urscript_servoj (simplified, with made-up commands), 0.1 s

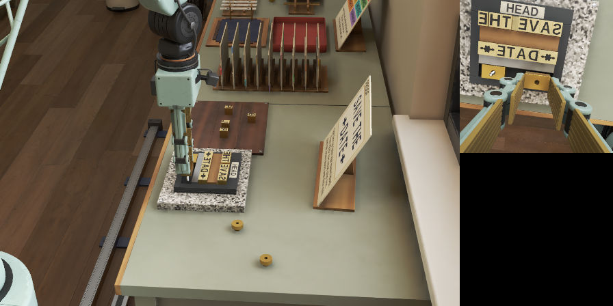R joints 32 26 127 0 27 54, 518 -311 79, 0 0 -100, -100 -7 0, 39. Torso joints 54. Base. Camera -830 -664 923, 84 15 -51, 17 -99 -2
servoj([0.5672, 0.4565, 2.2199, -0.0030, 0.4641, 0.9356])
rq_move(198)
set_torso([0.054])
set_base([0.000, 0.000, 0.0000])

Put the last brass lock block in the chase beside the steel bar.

servoj([0.5671, 0.4638, 2.2235, -0.0029, 0.4522, 0.9355])
rq_move(211)
set_base([0.000, 0.000, 0.0002])
